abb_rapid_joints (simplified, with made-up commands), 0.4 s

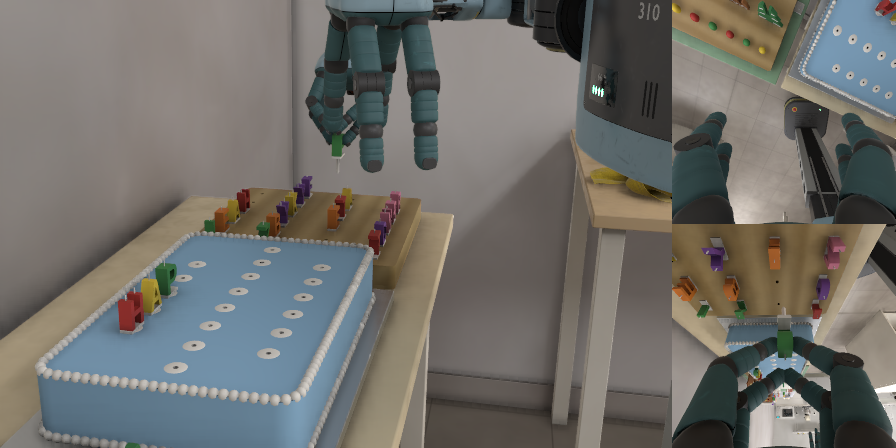R joints 90 111 -90 117 -58 73 25, 356 -380 1054, 23 54 -81, -92 40 0, 8, tips 18 -11 130, 19 13 130, -19 5 128, -19 -5 128. L joints 129 50 -109 100 -64 98 -43, 452 224 1185, 0 0 -100, 0 -100 0, 112, tips 19 66 131, 19 -66 131, -19 -66 131, -19 66 131. Torso joints 747. Base. Camera 603 815 1314, -19 -93 -31, -98 20 1
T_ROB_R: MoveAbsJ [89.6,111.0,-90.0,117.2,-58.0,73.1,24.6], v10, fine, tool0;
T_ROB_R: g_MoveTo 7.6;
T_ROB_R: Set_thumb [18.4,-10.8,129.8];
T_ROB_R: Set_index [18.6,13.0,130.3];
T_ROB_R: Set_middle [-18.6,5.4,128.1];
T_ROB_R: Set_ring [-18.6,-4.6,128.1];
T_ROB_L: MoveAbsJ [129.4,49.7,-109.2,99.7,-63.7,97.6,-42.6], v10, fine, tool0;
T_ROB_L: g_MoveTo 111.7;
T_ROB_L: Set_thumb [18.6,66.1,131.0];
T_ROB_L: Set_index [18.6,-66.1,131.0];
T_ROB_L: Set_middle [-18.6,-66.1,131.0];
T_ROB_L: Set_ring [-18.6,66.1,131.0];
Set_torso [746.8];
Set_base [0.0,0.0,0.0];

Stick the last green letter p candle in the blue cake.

T_ROB_R: MoveAbsJ [87.8,90.8,-88.2,115.4,-64.1,63.6,41.8], v300, fine, tool0;
T_ROB_R: g_MoveTo 0.0;
T_ROB_R: Set_thumb [18.4,7.3,120.7];
T_ROB_R: Set_index [18.6,-17.0,112.3];
T_ROB_R: Set_middle [-18.6,-16.6,114.1];
T_ROB_R: Set_ring [-18.6,17.4,114.1];
T_ROB_L: MoveAbsJ [129.4,49.8,-109.2,99.7,-63.7,97.6,-42.5], v10, fine, tool0;
Set_base [-0.1,0.0,0.0];
